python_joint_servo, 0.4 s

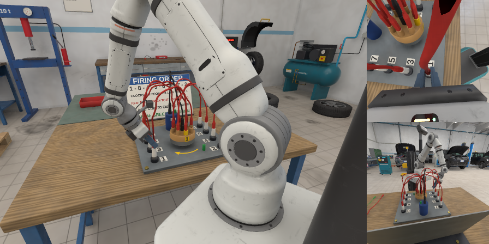R joints -3 34 122 -43 47 150, 455 -93 97, -20 -51 -84, -93 37 -1, 13. Torso joints 527. Base. Camera -31 344 475, 56 -72 -40, -79 -61 0
arm.servo_j([-0.046, 0.601, 2.124, -0.742, 0.829, 2.623])
arm.gripper.move(0.013)
torso.move(0.527)
base.move(0.000, 0.000, 0.000)

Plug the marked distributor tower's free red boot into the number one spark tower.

arm.servo_j([-0.039, 0.610, 2.124, -0.739, 0.813, 2.616])
arm.gripper.move(0.000)
torso.move(0.526)
base.move(0.000, 0.000, -0.001)
